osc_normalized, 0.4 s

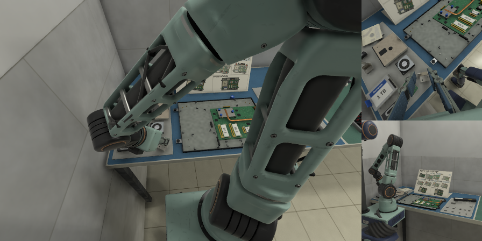R 289 174 919, 43 -26 -87, -51 -86 1, 38. Base. Head -6 52. Camera -5 128 1398, 61 -6 -79, -10 -99 0

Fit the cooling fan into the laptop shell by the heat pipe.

[0.071, 0.010, 0.075, -0.049, 0.114, 0.401, 0.38, 0.000, 0.000, 0.000, 0.000, 0.000]
